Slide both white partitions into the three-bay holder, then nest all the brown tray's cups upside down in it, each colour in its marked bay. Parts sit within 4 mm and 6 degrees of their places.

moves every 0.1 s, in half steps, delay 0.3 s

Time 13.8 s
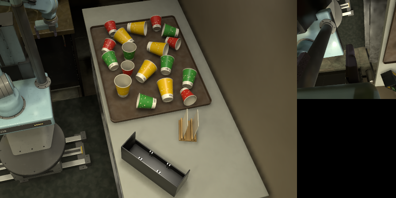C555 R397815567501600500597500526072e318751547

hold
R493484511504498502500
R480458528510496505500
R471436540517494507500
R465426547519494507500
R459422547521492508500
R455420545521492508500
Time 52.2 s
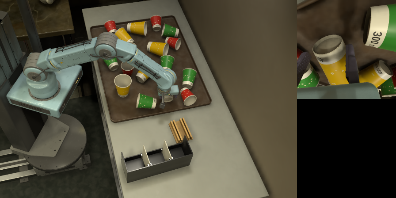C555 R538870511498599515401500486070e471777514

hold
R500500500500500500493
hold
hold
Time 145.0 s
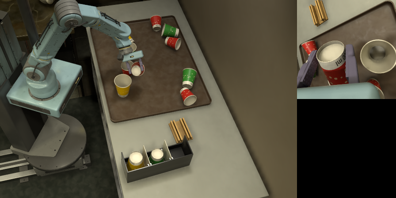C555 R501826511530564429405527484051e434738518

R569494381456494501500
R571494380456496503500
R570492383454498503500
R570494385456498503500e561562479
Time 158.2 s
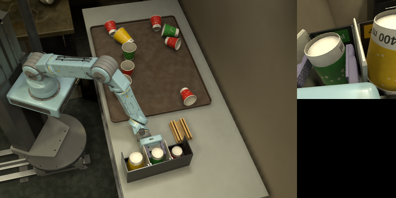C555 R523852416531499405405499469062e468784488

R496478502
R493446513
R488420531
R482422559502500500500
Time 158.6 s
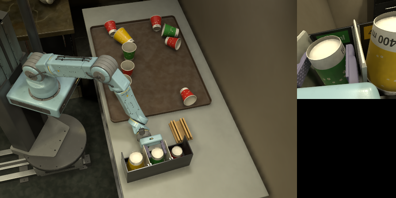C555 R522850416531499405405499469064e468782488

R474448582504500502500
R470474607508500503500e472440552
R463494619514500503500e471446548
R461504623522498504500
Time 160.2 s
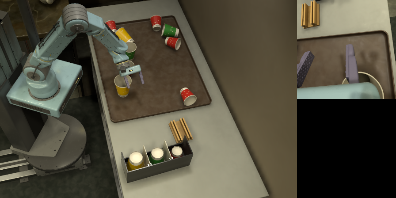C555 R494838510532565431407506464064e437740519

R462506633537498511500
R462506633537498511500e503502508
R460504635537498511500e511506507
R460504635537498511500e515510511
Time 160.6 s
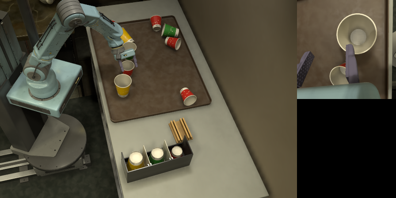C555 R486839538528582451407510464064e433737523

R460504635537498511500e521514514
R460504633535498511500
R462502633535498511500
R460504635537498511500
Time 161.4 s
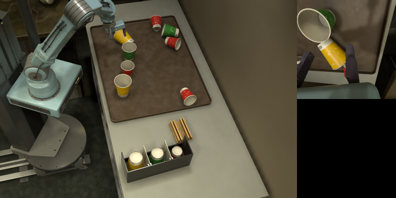C555 R468841595515599500407514466064e442744532

R468544611519500507500
R474546588512500503500
R482542561
R490524533
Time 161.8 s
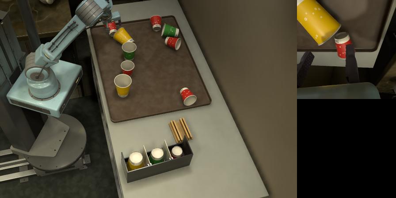C555 R460848622508598518407514467064e451754544

hold
R500502500
hold
R500506502
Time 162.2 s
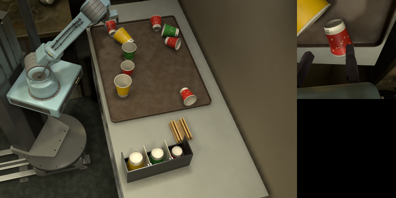C555 R458853630508598520407514467064e452758552

R502532504
R503562508500500502500
R503578512
R505576512
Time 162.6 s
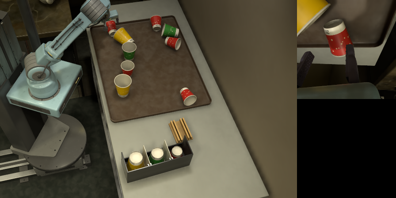C555 R458856631508598520407514467064e453760554

R507560512
R509540511
R507518508
hold
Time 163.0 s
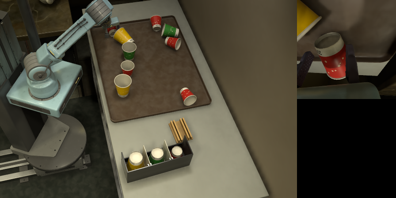C555 R459872633507598520406513467064e457769561

hold
R502500498500500500493
hold
R500500500
hold
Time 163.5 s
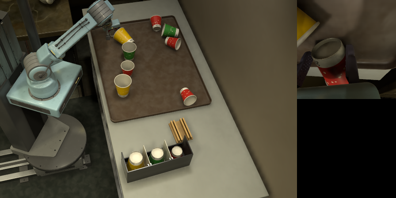C555 R460874634507598520406514467064e457771563

R500500500500500500497
R500500500
R500500500500500500497
hold
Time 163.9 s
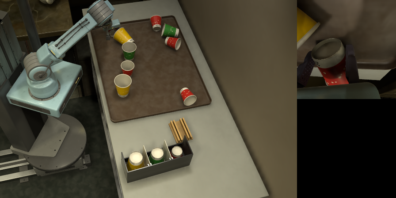C555 R460874634507598520406514467056e458771563

hold
hold
hold
hold
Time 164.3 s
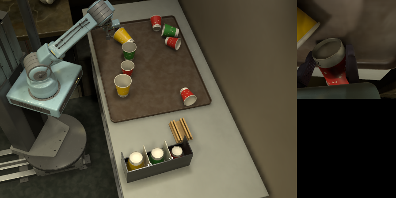C555 R460874634507598520406514467054e458771563

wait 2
R502460498e496482478
R503420492e489460461
R508390479496500498500e478442449
R514382469492500497500e470436446
R523384452486500495500
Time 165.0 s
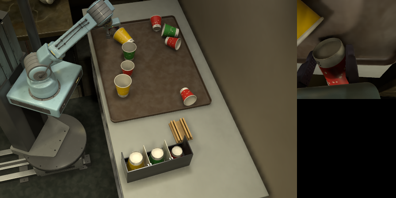C555 R461866633507598521406514467053e456766558

R529390434479500493500
R538414411473502492500
R548438392469502490500
R553460380467502490500
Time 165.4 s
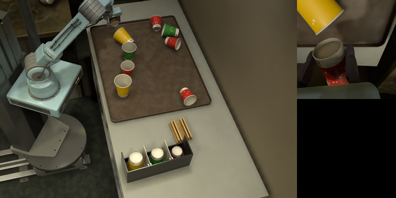C555 R465841623511599511407514466053e448752547

R555478374465504491500
R555490372465504491500e482480469
R559496371465502489500e486486473
R559498371465502489500e488488477
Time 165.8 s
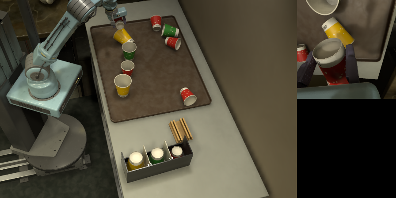C555 R475830598518598487407512465053e440743537

R557500369465502491500
R557500369465502491500
R557498371465502489500
R557498369463504489500
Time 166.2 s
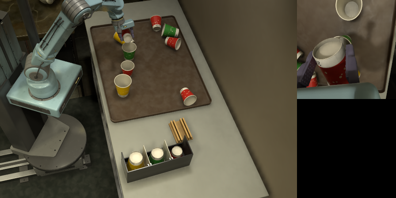C555 R487829570524590463407510464053e437740532

R557498371465502489500
R557498373465502491500
R555496372465502491500e523514482
R557496371465502491500e527518480
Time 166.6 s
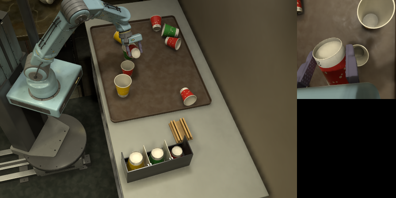C555 R499829542529575441407508464053e437740529

R557498371465502491500e531522482
R557496373465502489500e535526485
R555496376465502489500e537530483
R555496372463504491500
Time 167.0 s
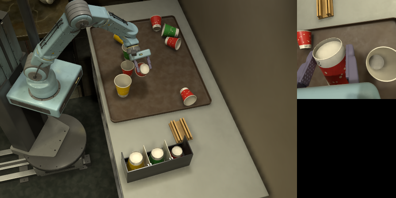C555 R511827514531556423406505465053e442743524

R555496374465504491500
R557496375465502491500
R555496376465502491500
R555496376467502492500e550556468
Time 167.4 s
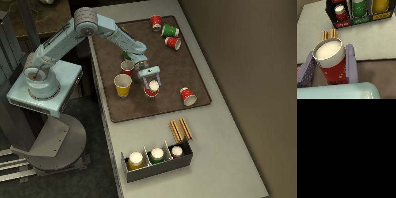C555 R522826487532532411405502467053e451750521

R555496378469502492500e547560460
R555498380475500494500e543560455
R552502388484498497500e535556451
R541500405490498499500e525546454
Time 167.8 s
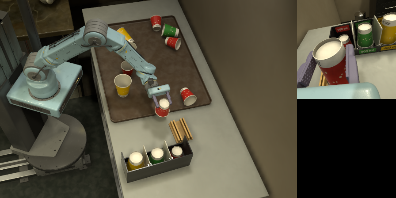C555 R533824460530508405405501470053e461762514

R533502429494498498500
R519502462
hold
hold
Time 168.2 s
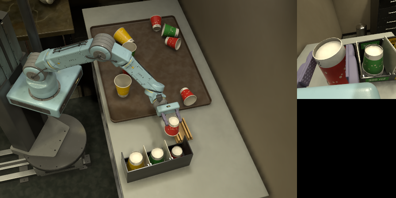C555 R542824440530499405405500470053e466771505

hold
hold
hold
R510502473502500500500
R518506445
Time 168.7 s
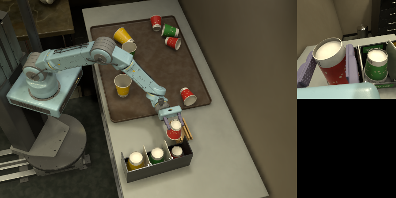C555 R543824438531499405405500469053e467772504

R521518430502500500500
R520532440502500500500
R513556463
R505578486e518554479
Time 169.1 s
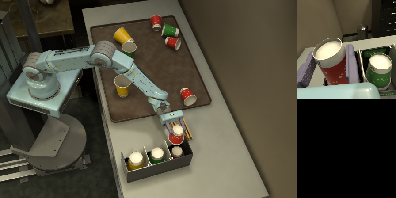C555 R546826429530500405405500470053e468777498

R502586500e521556488
R500584498e520556495
R500580502
R500570502
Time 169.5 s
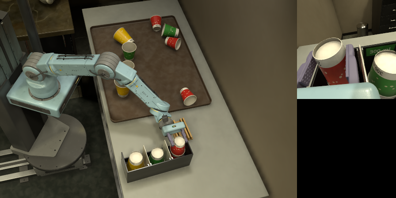C555 R547841424530501405405500470053e472789494

R500552502
R500536500
R500518500
R500508500502500502500
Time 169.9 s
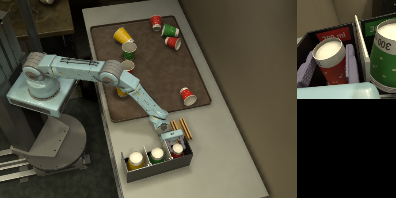C555 R547856424530501405405500470053e476800494

hold
hold
hold
R500500500500500500506
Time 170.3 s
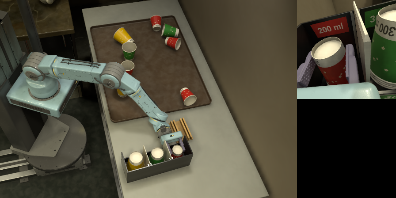C555 R547858424530501405405500470054e476801494

hold
hold
hold
R498496500
R496488498
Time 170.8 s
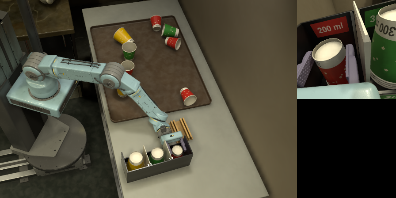C555 R547858424530501405405500470060e476801494

R492472503
R491446513
R492428523e483436513
R492422527e479434514
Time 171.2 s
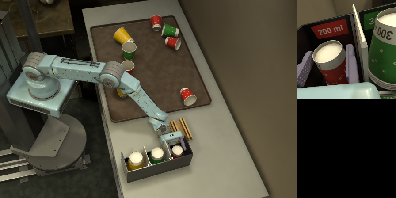C555 R547855424531501405405500469060e476798494

R497432540504500496500e482440521
R509450574511498485500e486450533
R519472593524498472503e490460533
R520492585539500455500e487468513
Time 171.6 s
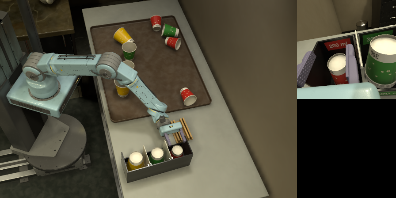C555 R545840430531502405405502469060e472784498

R517502573548502442500e486474495
R517508567554506440500e485480487
R519508565556510440500e487486483
R519508565556514442500e491490483
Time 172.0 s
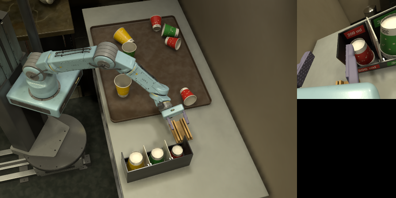C555 R549837449534516407411538474063e469777501

R517510563556518444500e493494482
R517510565556520446500e495498482
R517510563556524450500e497504482
R517510565558528450500
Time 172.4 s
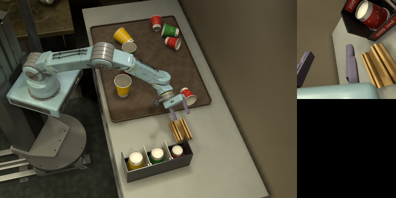C555 R553838463538538415438578507063e466774498

R517510565557532452500
R517510565557534456500
R517512565559538460500
R515510565559540462500e507520487
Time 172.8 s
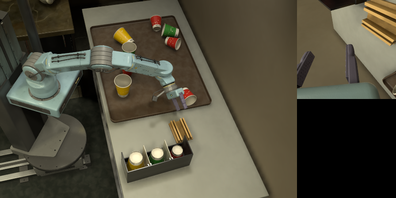C555 R557841477540556428476583551063e466775495

R515508567558544466500e509524489
R515510565556546470500e512528495
R517510565556550472500e514530499
R515510567558552474500
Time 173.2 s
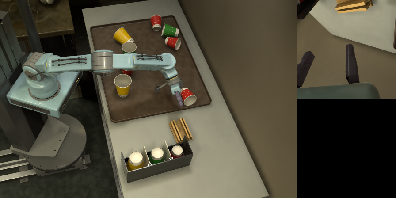C555 R560843492540573444519553583063e468779493

R515506567557552478500
R515508569557556482500
R515508571555558486500
R518508577555558490500
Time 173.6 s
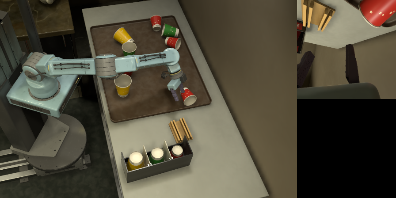C555 R564845506538585463559509581063e471786493

R518508577546550495500e522538532
R517508573530532498500e521534541
R514506557516518499500
R506502528506506500500
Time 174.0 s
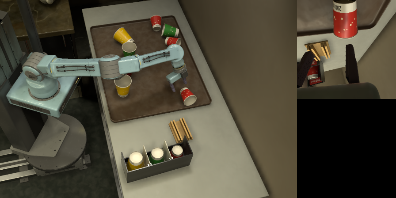C555 R567847522534592483585477547063e475793499

hold
hold
hold
R510522497
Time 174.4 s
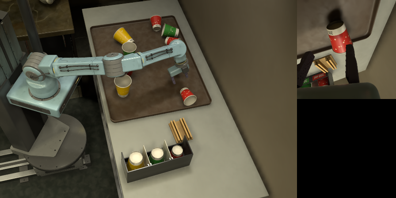C555 R569848530534593487589473538063e477796504

R520548493
R525568492500502500500
R527570490
R525566490
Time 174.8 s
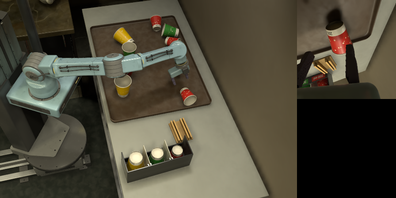C555 R571853529534593487589473538063e479799505

R521558492
R512542493
R504530494
R500516496
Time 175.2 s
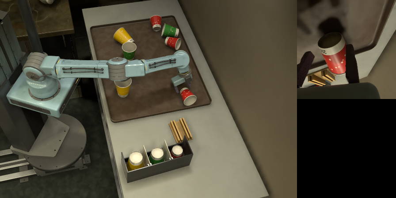C555 R576867527534593487589473537063e482811510

hold
hold
R500498500500500500492
hold
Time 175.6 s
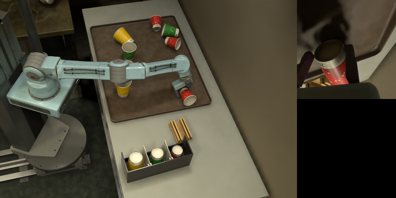C555 R577871526534593487589473537063e482813510

hold
R500500500
R500500500500500500496
hold
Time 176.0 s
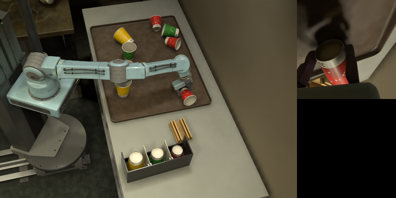C555 R577871526534593487589473537055e482813510

hold
hold
hold
hold
hold
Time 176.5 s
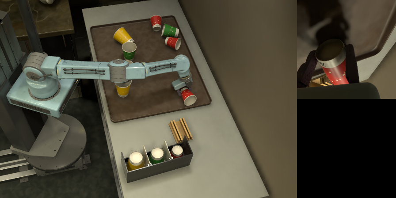C555 R577871526534593487589473537052e482813510

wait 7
R495466490e497482484
R490434475496496500500e490456471
R482418449482480501500e483438457
R475430436468462502500
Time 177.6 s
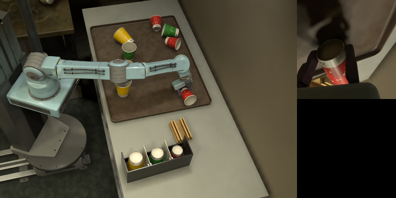C555 R576869526533593487589473537052e482812509

R477446432456450505500
R477460438449446510500
R480472445447444514500
R480474443447446518500
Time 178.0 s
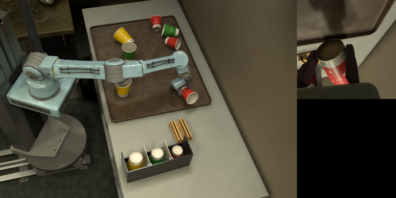C555 R572853513536590476577486563052e477798499

R479476439445448522500e483464487
R480478441446450524500e483466489
R480478441446450528500e483466493
R480478441446454530500e484466497
